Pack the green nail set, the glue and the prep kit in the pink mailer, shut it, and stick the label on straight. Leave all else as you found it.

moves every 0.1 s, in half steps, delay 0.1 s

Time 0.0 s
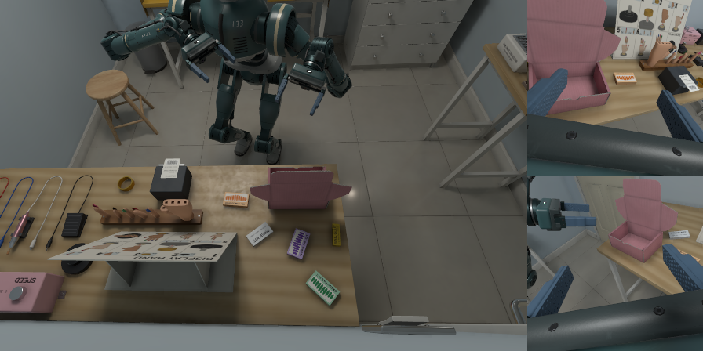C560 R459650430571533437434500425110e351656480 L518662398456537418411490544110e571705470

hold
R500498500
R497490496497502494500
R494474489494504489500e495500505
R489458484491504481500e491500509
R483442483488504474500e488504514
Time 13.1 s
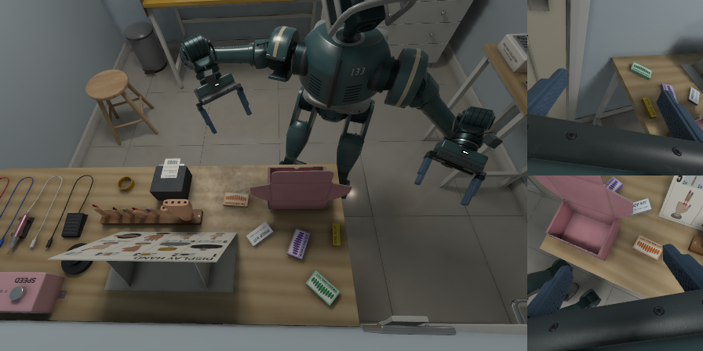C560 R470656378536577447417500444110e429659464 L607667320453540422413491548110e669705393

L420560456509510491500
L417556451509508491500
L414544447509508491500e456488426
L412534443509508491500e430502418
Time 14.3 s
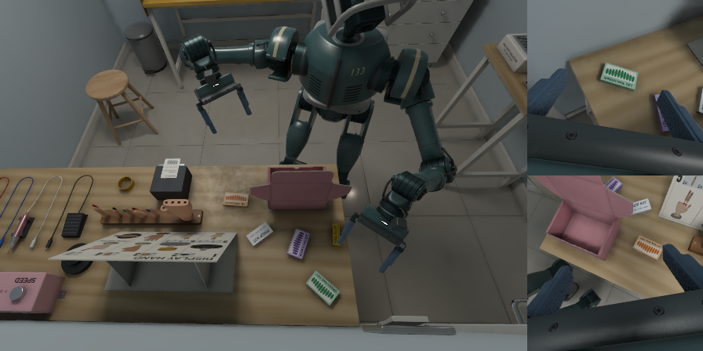C560 R470656378536577447417500444110e429659464 L554687283453565440421498561110e631694355

L443578461509510491500
L459592470509508491500
L470586480507506491500
L478570487505504493500
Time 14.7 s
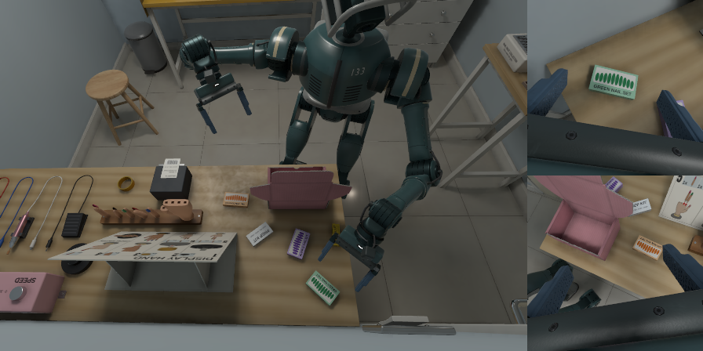C560 R470656378536577447417500444110e429659464 L544704276455572448424500565110e619693352

L489540494504502497500
hold
hold
hold
L488520490500502500500
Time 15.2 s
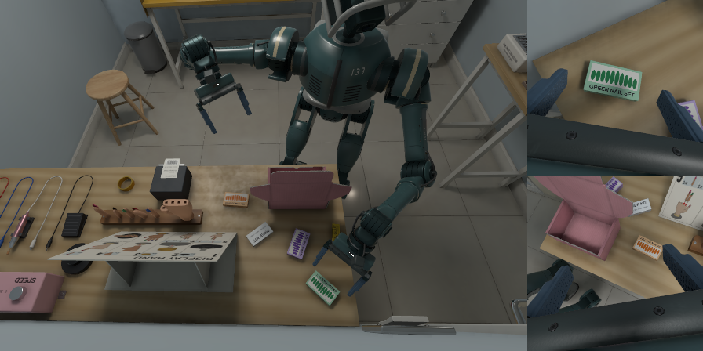C560 R470656378536577447417500444110e429659464 L541711275455574450425500566110e616695352

L479538481
L472548478
L476546480
L479544483
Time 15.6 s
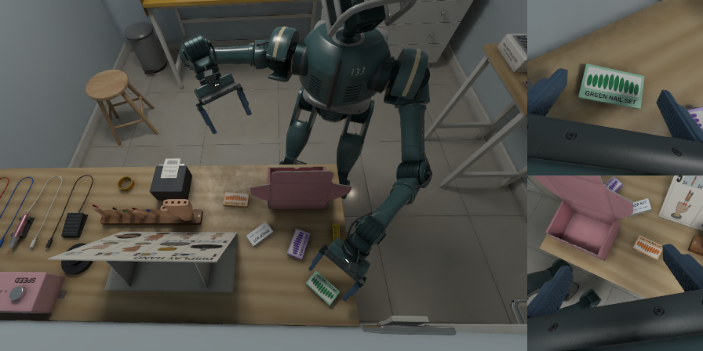C560 R470656378536577447417500444110e429659464 L538717271455574451426500567110e611695352

L486540486
L491532491
L497524496
hold
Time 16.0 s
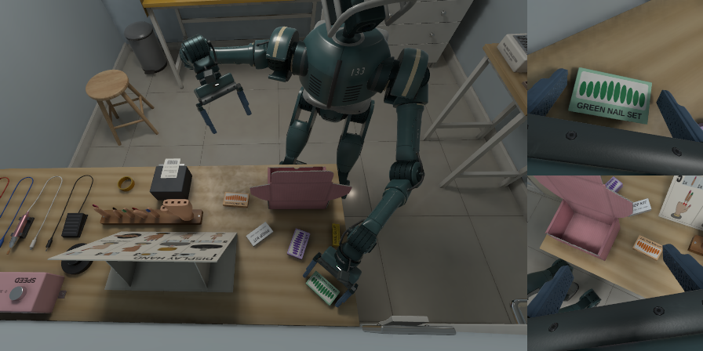C560 R470656378536577447417500444110e429659464 L535726268455574450426500567110e607695353

L500504500
L500500500
hold
L500500500500500500497
hold
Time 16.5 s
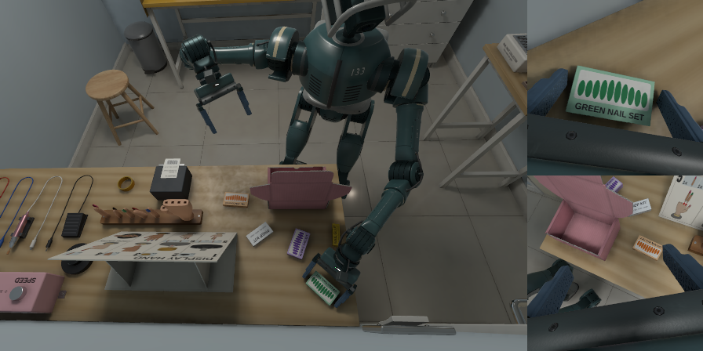C560 R470656378536577447417500444110e429659464 L535727268455574450426500567110e607696353

L500500500500500500497
hold
L500500500500500500497
hold
